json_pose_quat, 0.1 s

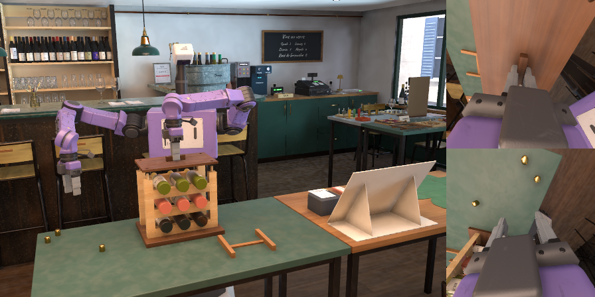R 498 -427 990, 7 3 -100, -71 -70 -7, 61. L 481 -13 1114, 0 0 -100, -95 -32 0, 16. Base. Camera 2091 110 1507, -97 4 -22, 5 100 -2
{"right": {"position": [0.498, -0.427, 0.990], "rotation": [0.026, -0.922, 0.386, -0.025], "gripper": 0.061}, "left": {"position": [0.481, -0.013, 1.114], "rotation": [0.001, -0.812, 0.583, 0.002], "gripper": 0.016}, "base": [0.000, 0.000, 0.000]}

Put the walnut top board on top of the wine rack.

{"right": {"position": [0.497, -0.477, 0.927], "rotation": [0.012, -0.887, 0.461, -0.012]}, "left": {"position": [0.480, -0.013, 1.115], "rotation": [0.001, -0.812, 0.584, 0.002], "gripper": 0.000}}
